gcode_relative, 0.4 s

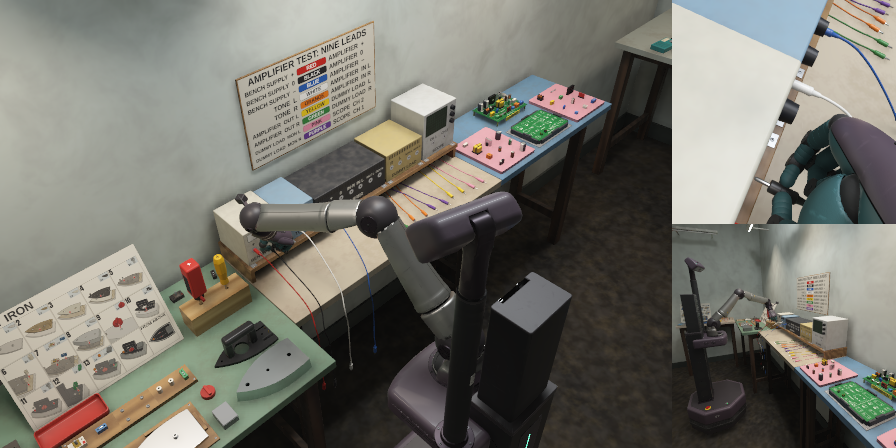R 682 102 905, 29 18 -94, -4 -98 -20, 0, tips 18 35 106, 19 55 108, 6 45 63, -10 42 57, -22 41 52. Base. Camera -466 764 2113, 59 -47 -65, -66 -75 -6

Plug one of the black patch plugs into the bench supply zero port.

G91 G1 X6.5 Y-0.6 Z1.3 A0.0 B0.0 C0.0 S0.5
